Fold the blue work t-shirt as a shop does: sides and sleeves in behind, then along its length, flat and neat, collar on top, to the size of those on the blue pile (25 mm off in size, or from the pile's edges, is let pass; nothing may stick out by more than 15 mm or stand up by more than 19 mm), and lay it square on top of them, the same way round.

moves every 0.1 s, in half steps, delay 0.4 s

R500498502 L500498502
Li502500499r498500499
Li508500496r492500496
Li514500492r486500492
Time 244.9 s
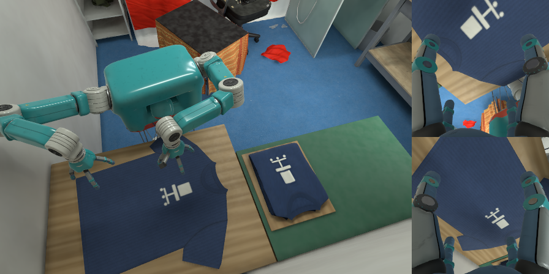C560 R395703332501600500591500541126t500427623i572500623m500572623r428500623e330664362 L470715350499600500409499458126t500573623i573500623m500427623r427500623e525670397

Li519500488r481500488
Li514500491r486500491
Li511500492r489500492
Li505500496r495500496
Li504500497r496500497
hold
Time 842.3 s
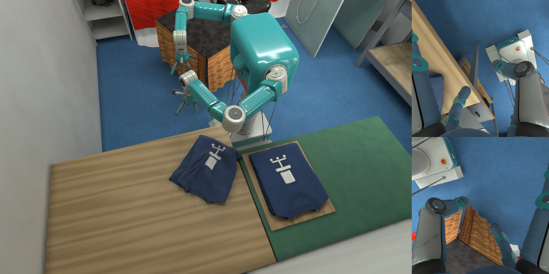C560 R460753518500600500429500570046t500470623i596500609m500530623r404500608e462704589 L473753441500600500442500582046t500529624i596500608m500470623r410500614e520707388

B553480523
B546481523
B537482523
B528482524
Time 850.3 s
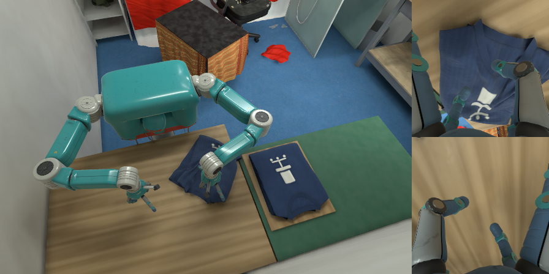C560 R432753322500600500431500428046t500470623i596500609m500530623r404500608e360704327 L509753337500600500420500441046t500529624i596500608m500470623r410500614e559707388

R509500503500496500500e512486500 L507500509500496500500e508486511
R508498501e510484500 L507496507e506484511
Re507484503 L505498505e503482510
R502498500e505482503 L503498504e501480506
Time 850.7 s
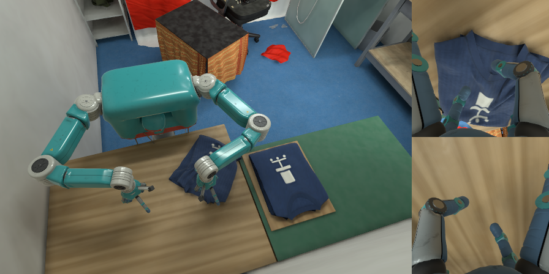C560 R424753323500600500426500433046t500470623i596500609m500530623r404500608e352703332 L501753332500600500415500447046t500529624i596500608m500470623r410500614e555705380

Re503484504 Le499482504
R500496502e503486504 L500496502e499484504
Re502488502 Le498488502
Re502494502 Le500494502
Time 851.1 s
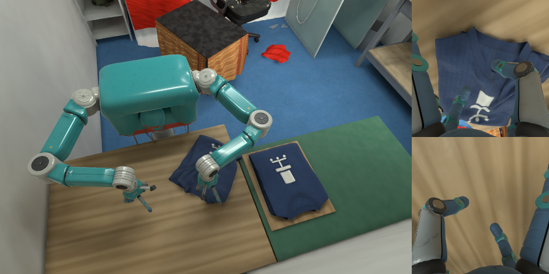C560 R426754323500600500427500432046t500470623i596500609m500530623r404500608e354699333 L503753333500600500416500446046t500529624i596500608m500470623r410500614e556701382

R500496500500498500500
hold
R498496502500500500500
hold
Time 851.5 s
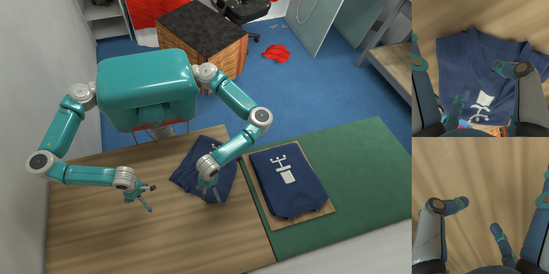C560 R426754323500600500427500432046t500470623i596500609m500530623r404500608e354696333 L503753333500600500416501446046t500529624i596500608m500470623r410500614e555698383

R500496502
Rt500503500m500498500 Lt500496499m500502500r494500495
R501496504500502500500t500505500m500495500 Lm500505500
R503496506500504500500t500505500 L500498502500502500500t500496500
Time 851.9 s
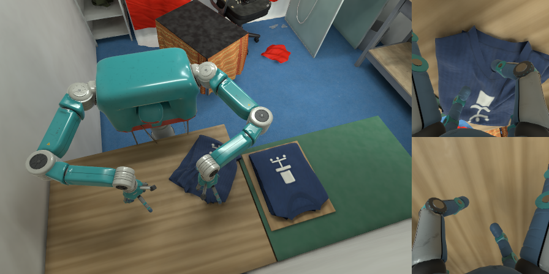C560 R426754323500600500427500431046t500470623i596500609m500530623r404500608e354695333 L503753333500600501416501446046t500529624i596500608m500470623r410500614e555698383

R507496509500506500500t500506498m500491498r501500501 L502500500500506500500t500498499m500503499
R512498512500510500500t500501500m500499500r499500500 L504502499500508500500t500489496i498500502m500515494r501500500
R517498516498516500500m500500501 L506504499500510500500t500498499i499500500m500503499r499500499
R519498519498520500500m500502501 L506506499500514500500t500493497i498500502m500511496r501500500
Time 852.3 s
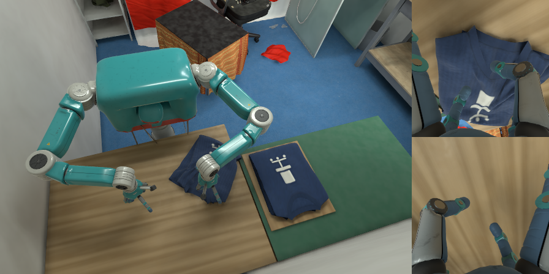C560 R426754323500600500427500432042t500472623i596500609m500528623r404500608e354695333 L503753333500600501416501446041t500527623i596500608m500472623r407500611e555698383

R526500524500524500500r501500501 L508508499500518502500t500505502i501500499m500494503r497500497
R530502526500528500500r499500499 L510508499498520500500i503500497
R534502525498530500500r499500499 L512510498498522500500i503500497r497500497
R536504525498530500500 L510510499500522500500
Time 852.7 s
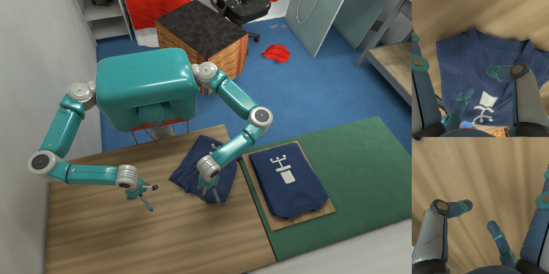C560 R428754325500600500421500438034t500476623i596500609m500524623r403500608e356696333 L504754333500600501413501451024t500519621i595500610m500482620r407500611e555698383

R538506527500530500500 L510510497500522500500t500501501i502500498r497500497
R540506526500532500500 L510512497500522500500
R540506524498532498500 L512512498500522500500
R542506524498530498500 L512510498500522500500
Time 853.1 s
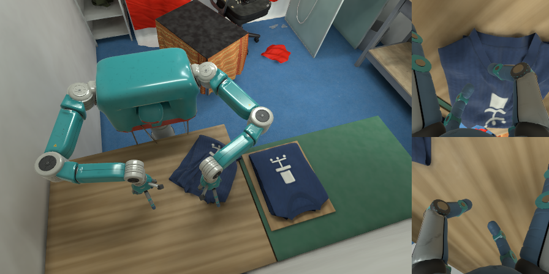C560 R435754330500600500411500455036t500475623i596500609m500525623r404500609e363697332 L506757332500600500407500464033t500524622i594500610m500477623r407500612e556699384

R542508524500530500500 L510510497498522500500
R544508524500530500500 L510510497498522500500
R546508523498530500500 L510510499500522500500
R546508523498530498500 L510510499500520500500
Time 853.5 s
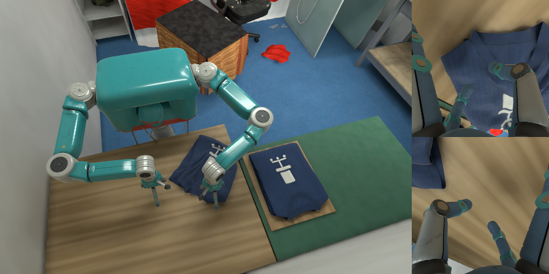C560 R444756336500600500402500478036t500475623i596500609m500525623r405500609e371699332 L509760331500600501402500480035t500525623i594500611m500476623r408500612e557700385

R548512521498530498500 L512510496500520500500
R549516519500530500500 L512510496500522500500
R553518516500530500500 L510510499500522500500
R555518514498530498500 L510510499500522500500
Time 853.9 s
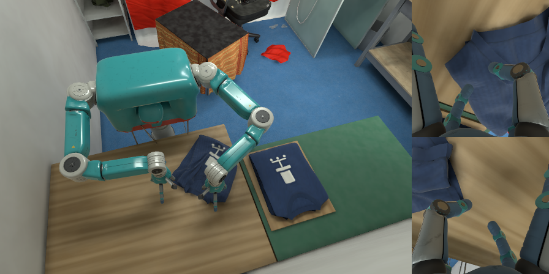C560 R454759341499600500400499501036t500475623i596500609m500525623r405500609e382701334 L511763330500600500400500497035t500525623i594500611m500476623r408500612e557701385

R550518513498528498500 L510508499498520500500
R544518510500524498500 L508508499498516500500
R537514507500518500500 L506506499500512500500
R529510506500514500500 L504504497500510500500
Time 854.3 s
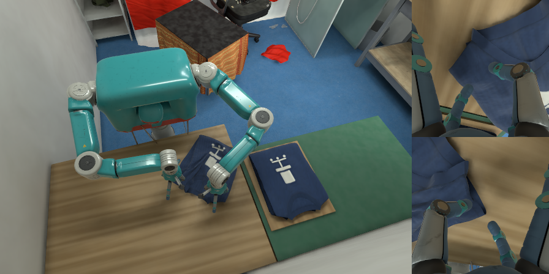C560 R465763345499600500403499524036t500475623i596500609m500525623r405500609e393704337 L513766330500600500401500514035t500525623i594500611m500476623r408500612e558702386

R521506505498510498500 L502502500500508500500
R513502504498506498500 L502500502
L500498502500502500500
R500498502
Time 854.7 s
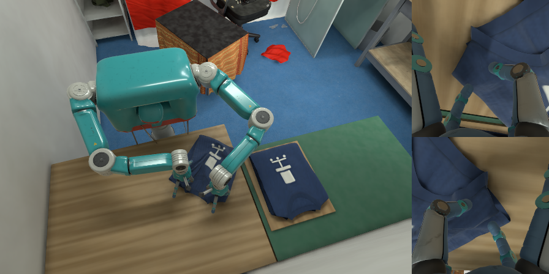C560 R475767347500600500409499542036t500475623i596500609m500525623r405500609e403707342 L515768329500600500403500526035t500525623i594500611m500476623r408500612e558703386

R500498502500500500500
hold
hold
R498500502 L500500500
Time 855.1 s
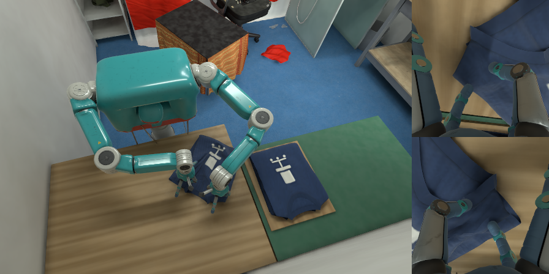C560 R478768347500600500412500547036t500475623i596500609m500525623r405500609e406707344 L516769329499600500405499530035t500525623i594500611m500476623r408500612e558704386

R498506502 L500504500
R501512504 L500512502
R501516506 L500516502
R501518504 L500518502
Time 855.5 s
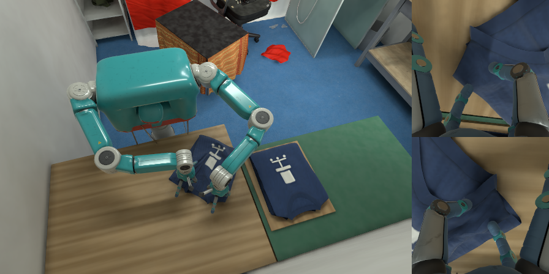C560 R478768347500600500412500547036t500475623i596500609m500525623r405500609e406707344 L516769329499600500405499530035t500525623i594500611m500476623r408500612e558704386

R498518502 L498518502
R498514502 L500516502500500498500
R501510504 L500512500
hold
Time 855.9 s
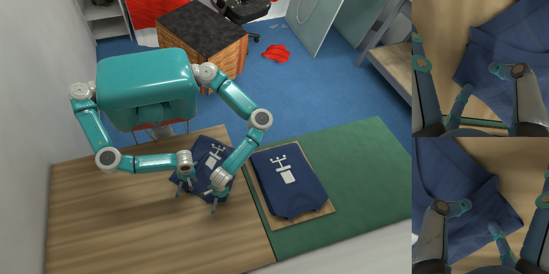C560 R478771348500600500411500547036t500475623i596500609m500525623r405500609e406709344 L516772329500600500405500530035t500525623i594500611m500476623r408500612e558705386

R500500502 L500500502
hold
hold
hold
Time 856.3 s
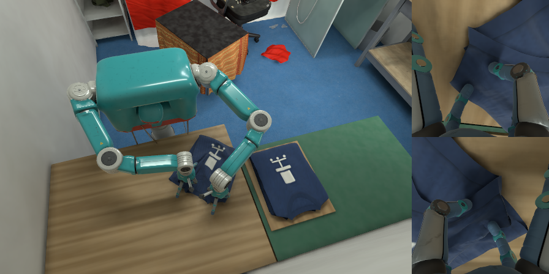C560 R478775348500600500412500547036t500475623i596500609m500525623r405500609e407711345 L516776328500600500405500530035t500525623i594500611m500476623r408500612e557707386

hold
R498504502 L500502502
R498508502 L500508502
R500510502 L498512502
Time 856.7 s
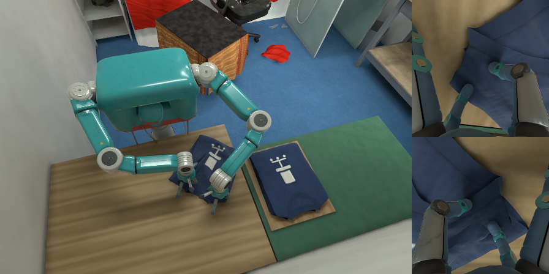C560 R478775348500600500412500547036t500475623i596500609m500525623r405500609e407711345 L516776329500600500405500530035t500525623i594500611m500476623r408500612e557707386

R500510500 L498510500
Lr495500496
R500504500502500500500 Lr495500495
R500502500 L502502500r494500494
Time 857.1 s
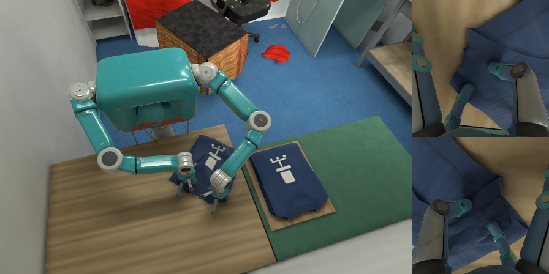C560 R478776348500600500412500547035t500475623i596500609m500524623r405500609e407712345 L516777329500600500405500530035t500525623i594500611m500476623r408500612e557708386

R500502500500500500500 Lr495500494
Rm500501501 Lt500501500r494500494
Lr494500493
Lt500502501r495500494
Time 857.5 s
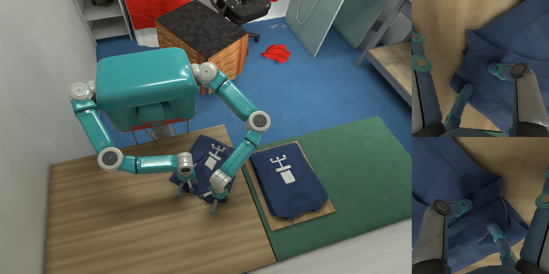C560 R478777348500600500412500547035t500476623i596500609m500524622r405500609e407712345 L516778329500600500405500530034t500524623i594500611m500476623r406500610e556708386

hold
L500500502m500499501
Rm500501502 Lr497500495
Lr497500495
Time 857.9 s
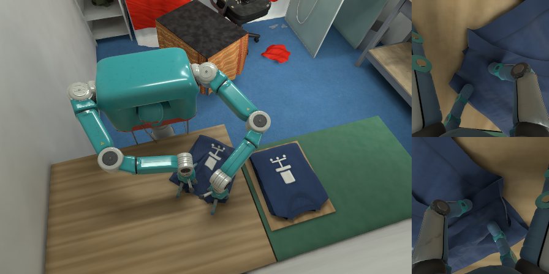C560 R478777348500600500412500547035t500476623i596500609m500524623r405500609e407712345 L516778329500600500405500530035t500524623i594500611m500476623r403500608e556708386

Rt500505500m500497501r499500499 Lt500496501m500505500r501500500
R500502502m500495500 L500502500t500495500m500506499r501500501
Rt500505500m500494500 Lt500495500m500506500
R500502500t500505500 Lt500494500m500506500
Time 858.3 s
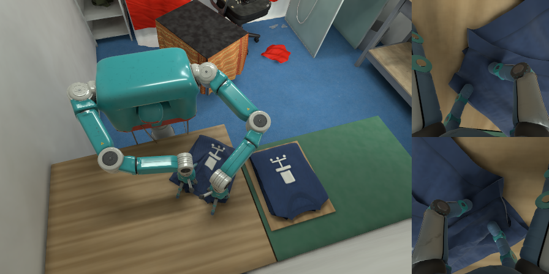C560 R478777348500600500412500547035t500476623i596500609m500524623r405500609e407712345 L516778329500600500405500530035t500524623i594500611m500475623r402500607e556708386

Rt500506500m500494500 Lt500495500m500505500r499500499
Rt500506500m500499500 Lt500495500m500506500
R500502500t500506499 Lt500494500m500506500
Rt500507499 Lm500506500
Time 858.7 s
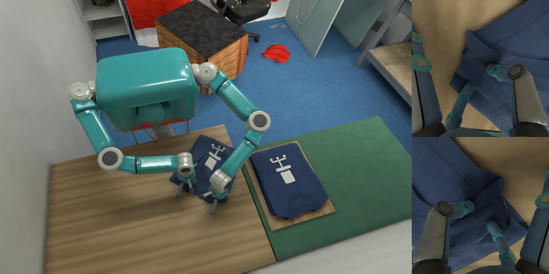C560 R478777348500600500412500547029t500479623i596500609m500522623r405500610e407712345 L516778329500600500405500530027t500520623i594500611m500480623r405500609e556708386

Rt500507499 Lt500494499m500507499
R498500500t500506500 Lt500494499m500507499
Rt500506500 Lt500495500m500507499
R498502500t500507499 Lt500495500m500506499
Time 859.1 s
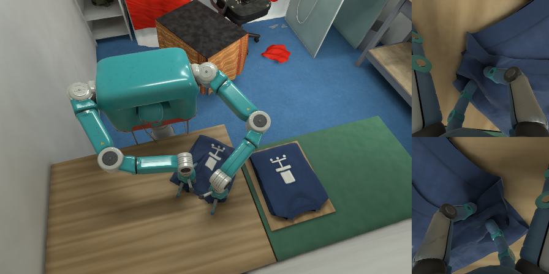C560 R478777348500600500411500547023t500484624i596500609m500521624r405500610e407712345 L516778328500600500405500530016t500515623i594500611m500485624r405500609e556708386

Lt500499499m500507500
Rt500516490i498500502m500479490r500500499 Lt500500499m500508501
Rt500526480i495500504m500464475r502500502 Lm500509500
Rt500529473m500459464r505500504 Lt500490495m500515491
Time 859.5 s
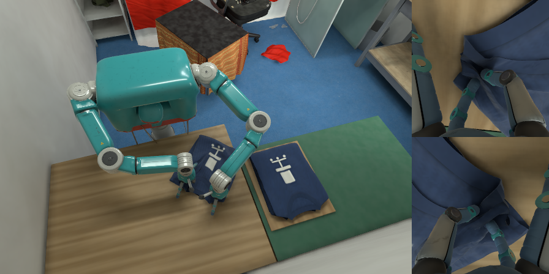C560 R478777348500600500411500546017t500490625i596500609m500521624r405500610e407712345 L516778328500600500405500530005t500509624i594500611m500491624r405500609e556708386

Rt500525477i495500504m500464468r505500504 L498502502t500477486i499500500m500529473r502500502
R500500502t500524477i495500504r506500504 Lt500468474i497500503m500538453r504500504
R500500502i495500504r505500504 Lt500468473i495500504m500540450r507500505
Ri494500504r505500503 Lt500470474i495500504r507500505
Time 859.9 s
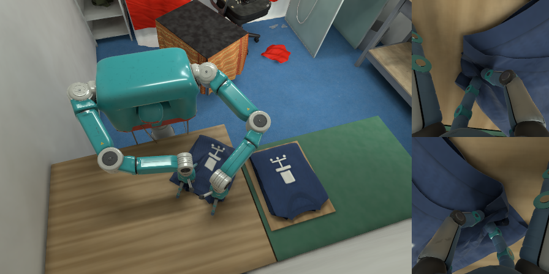C560 R478777348500600500411500547001t500499620i594500610m500513621r407500611e407712345 L516778328500600500405501530002t500511624i594500610m500496626r405500609e556708386

R498502500i494500504r505500503 Li495500503
Ri495500503 Li496500503m500542451r506500504
Ri495500503r504500502 L500502502i497500502
Rr504500502 Li496500503r506500504
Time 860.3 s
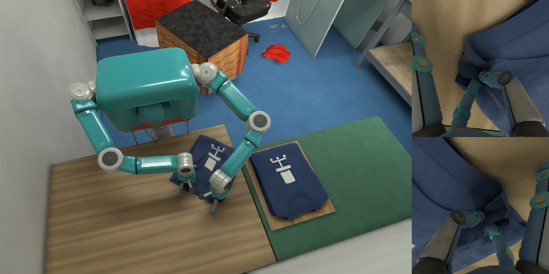C560 R478777348500600500412500547001t500499620i588500615m500513620r413500616e407712345 L516778328500600500405500530000t500507622i591500613m500495625r408500612e556708386

Rr504500502 Li498500501r506500504
Ri498500501r505500502
R500502502 Li501500500r506500503
Rr505500502 Lr506500503
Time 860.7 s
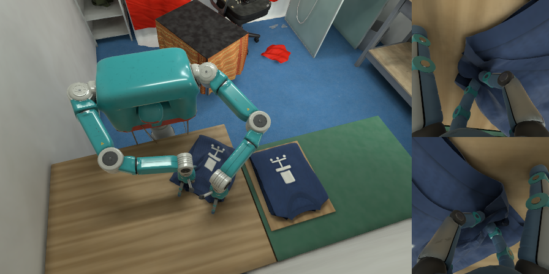C560 R478778348500600500411500547001t500499620i582500619m500513620r418500619e407712345 L516778328500600500405500530000t500506622i585500617m500494625r413500615e556708386

Ri499500500 Lr506500503
Li501500499r506500503
Ri498500501 Li498500501r506500503
Ri497500501
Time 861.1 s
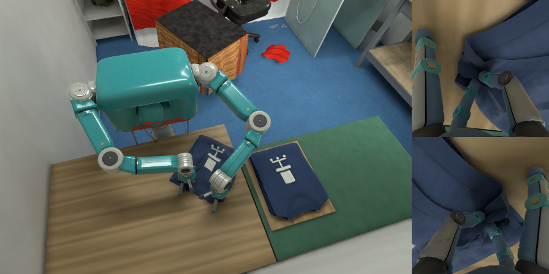C560 R479778348500600500412500547001t500499620i579500620m500513620r421500620e407712345 L516778328500600500405500530000t500506622i582500619m500494625r416500618e556708386

Li497500502
Li497500502
Li498500501
Li499500500
R498500500
R498498500 L498498502i499500500
R498494500 L498494502i497500501
R498486500 L498486502
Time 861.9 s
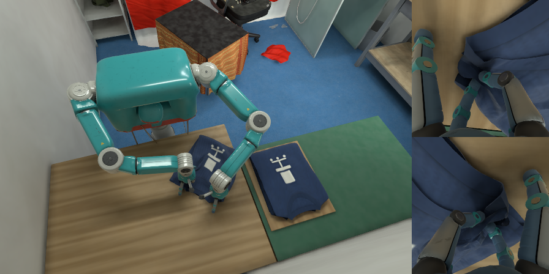C560 R478778348500600500412500547001t500499620i575500622m500513620r422500620e407712345 L516778328501600500405500530000t500506622i580500620m500494625r419500619e556708386

R496480501 L498480502498502500500i497500501r505500502
R496478499 L498478502r504500502
R498476500 L498478502
R498476500 L498476502500502500500
R498476500 L498476502
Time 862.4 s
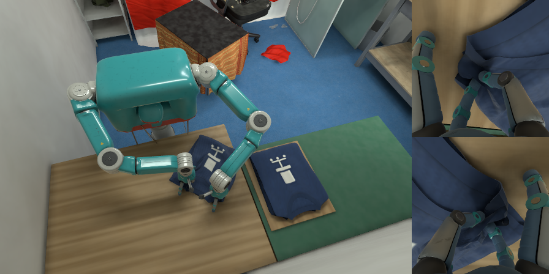C560 R478776348500600501411500547001t500499620i575500622m500513620r423500621e406712345 L516777329500600500405500530000t500506622i577500621m500494625r421500620e557707386

R496478501498500500500 L498478502
R496480501 L498482502
R498486500 L500486502
R500490500 L500490502
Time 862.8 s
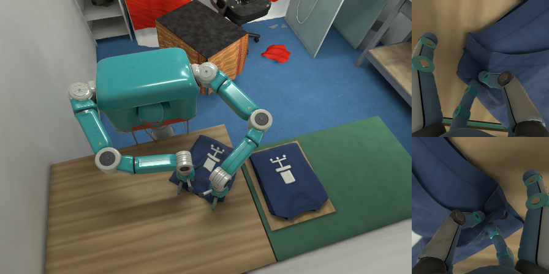C560 R478772348500600500412500547000t500499620i575500622m500513620r424500621e406709344 L516773329500600500405500532000t500506622i575500622m500494625r424500622e557705386

R500494502
hold
hold
hold
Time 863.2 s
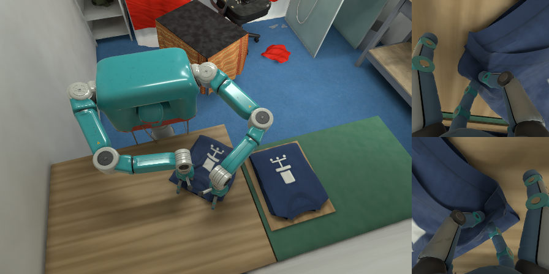C560 R477768347500600499411500547000t500499620i575500622m500513620r424500621e405707343 L516769329500600500405500532000t500506622i575500622m500494625r425500622e558703386

hold
hold
R498496500 L498494502500502502500
R498492500 L498490502
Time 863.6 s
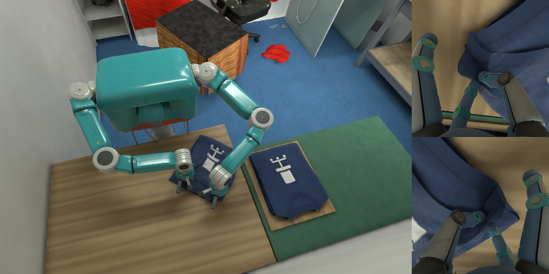C560 R477768347500600499411500547000t500499620i575500622m500513620r424500621e405707343 L516769329500600500405500532000t500506622i575500622m500494625r425500622e558703386

R496486501500500498500 L496486503
R492482503 L494482503500502502500
R490480501500500498500 L493478505500504502500
R488478502500500498500 L491476505500504502500
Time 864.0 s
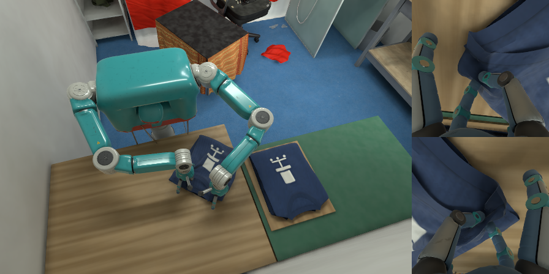C560 R477768347500600499411500547000t500499620i575500622m500513620r424500621e405707343 L515768329500600500405500532000t500506622i575500622m500494625r425500622e558703387

R486480502499500496500 L489478506502504502500
R486484504 L487484506503506504500
R484490502497502496500 L485490506503506504500
R482492505 L485492506501506504500
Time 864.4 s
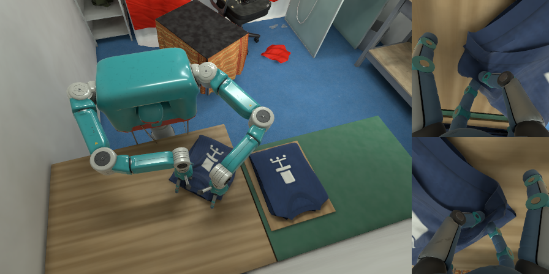C560 R475764347501600499411502546000t500499620i575500622m500513620r424500621e402705341 L514765330498600500406498535000t500506622i575500622m500494625r425500622e558701387

R480494503497502496500 L483494509501506504500
R479496505 L481496509503506506500
R477496506499500496500 L479496509503506506500
R477496506497500494500 L479496509503506504500
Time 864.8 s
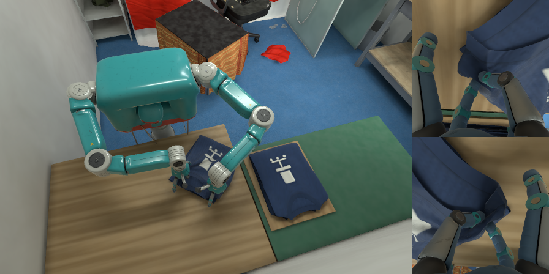C560 R473762348504600498412504547000t500499620i575500622m500513620r424500621e399704339 L512762330496600502407496538000t500506622i575500622m500495625r425500622e558701386

R477496506497502494500 L477496509503506504500
R477498508 L477496509501506504500
R479498507500502498500 L479496509501504504500
R481498505497502496500 L481496509501504504500
